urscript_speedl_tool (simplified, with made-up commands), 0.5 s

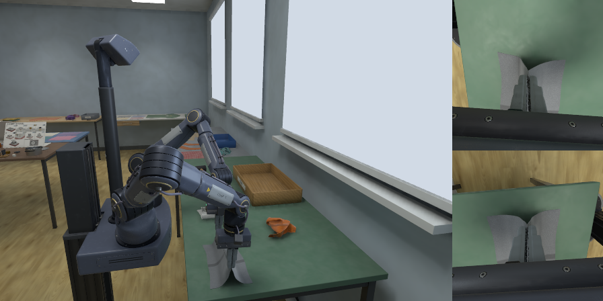R 17 600 800, -6 100 -1, -98 -6 -20, 2. L -32 600 1032, -6 100 -1, 98 7 21, 2. Base. Camera 688, 0 25 97, 100 0 0

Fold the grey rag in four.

right: speedl(in_tool([0.048, 0.081, -0.067, -0.14, 0.01, 0.02]), a=5)
right: rq_move(255)
left: speedl(in_tool([-0.047, -0.078, -0.066, 0.15, -0.01, 0.02]), a=5)
left: rq_move(255)
set_base([0.000, 0.000, 0.000])
